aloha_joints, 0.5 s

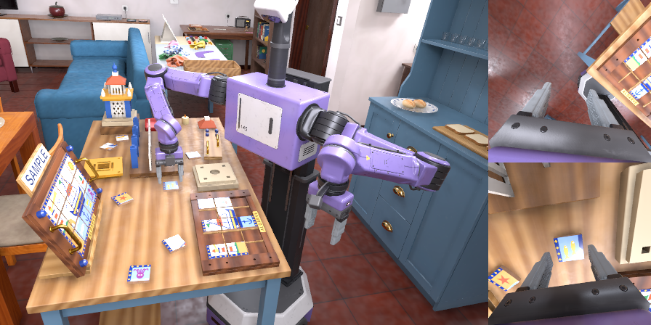R joints 101 70 62 137 -74 -89 33, 343 -223 42, 0 1 -100, -87 49 0, 67. L joints 122 104 74 128 -35 -136 -105, 339 420 192, 0 0 -100, -4 -100 0, 67. Torso joints 715. Base. Camera 979 725 733, -65 -59 -48, -70 71 6
[2.136, 1.809, 1.291, 2.236, -0.605, -2.379, -1.834, 0.71, 1.762, 1.228, 1.081, 2.396, -1.296, -1.560, 0.573, 0.71, 0.715, 0.000, 0.000, 0.000]

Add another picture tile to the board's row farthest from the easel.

[2.135, 1.809, 1.291, 2.235, -0.606, -2.378, -1.834, 0.71, 1.744, 1.225, 1.064, 2.390, -1.335, -1.539, 0.599, 0.71, 0.715, 0.000, 0.000, 0.000]
